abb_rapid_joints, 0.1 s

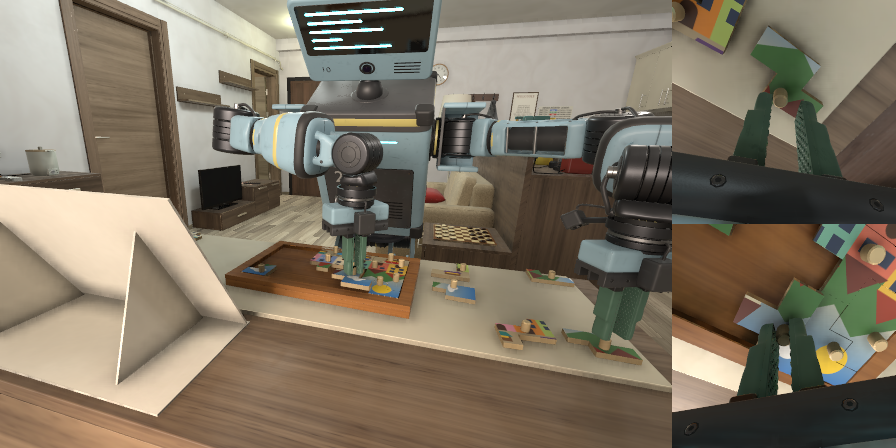R joints 123 3 -97 81 -86 84 38, 501 50 61, -1 -1 -100, -63 77 0, 11. L joints 124 57 -101 79 -86 82 -138, 576 429 51, 0 0 -100, -34 94 0, 21. Torso joints 345. Base. Camera 1049 166 296, -93 -26 -26, -27 96 2
T_ROB_R: MoveAbsJ [123.2,3.1,-97.2,80.9,-86.4,83.9,38.1], vmax, fine, tool0;
T_ROB_R: g_MoveTo 10.7;
T_ROB_L: MoveAbsJ [124.5,56.6,-101.5,78.6,-86.4,81.6,-138.5], vmax, fine, tool0;
T_ROB_L: g_MoveTo 20.7;
Set_torso [345.0];
Set_base [0.0,0.0,0.0];

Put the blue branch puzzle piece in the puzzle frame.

T_ROB_R: MoveAbsJ [123.2,3.1,-97.2,81.0,-86.4,83.9,38.0], vmax, fine, tool0;
T_ROB_R: g_MoveTo 0.0;
T_ROB_L: MoveAbsJ [124.5,56.8,-101.5,79.0,-86.5,81.6,-138.2], vmax, fine, tool0;
Set_base [-0.1,-0.1,0.0];
